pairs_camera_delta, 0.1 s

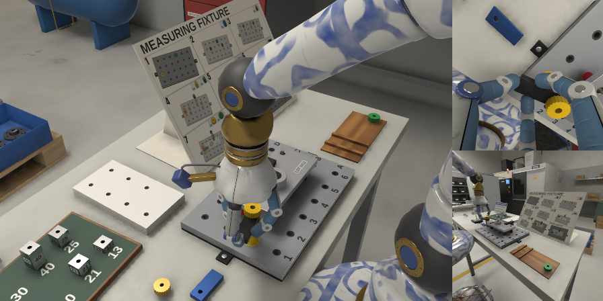R 27 126 678, 0 81 59, 38 -54 75, 22, tips 0 -19 146, 17 9 147, -17 9 146. Base. Camera 593, -1 -80 -60

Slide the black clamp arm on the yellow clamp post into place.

position x=+4 y=+0 z=-1 rotation rx=-0.1 ry=-5.1 rz=-3.8 grip=-15 thumb thumb_x=+0 thumb_y=+6 thumb_z=-3 index index_x=-10 index_y=-5 index_z=-5 middle middle_x=+10 middle_y=-5 middle_z=-5 | base forward=+0 left=+0 turn_left=+0.0
